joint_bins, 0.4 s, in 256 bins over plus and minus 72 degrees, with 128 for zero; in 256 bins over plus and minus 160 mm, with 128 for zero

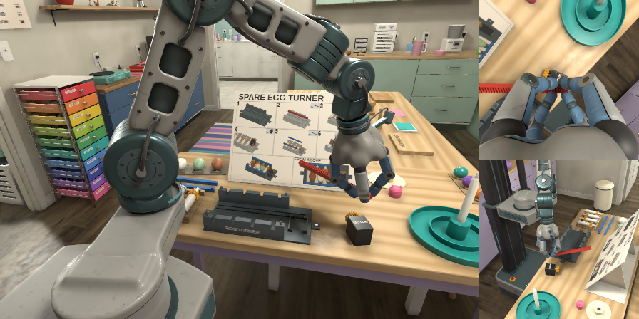R joints -12 72 18 109 0 36 120, 444 -345 138, 14 -25 -96, -99 -2 -14, 17, tips 0 -17 157, 17 0 157, 0 19 157, -18 0 157. Torso joints 581. Base. Camera -148 -249 493, 85 27 -44, 28 -96 -4

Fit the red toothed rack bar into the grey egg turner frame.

123 118 135 119 128 153 82 3 128 128 128 128 128 128 128 128 128 128 128 128 128 128 128 128
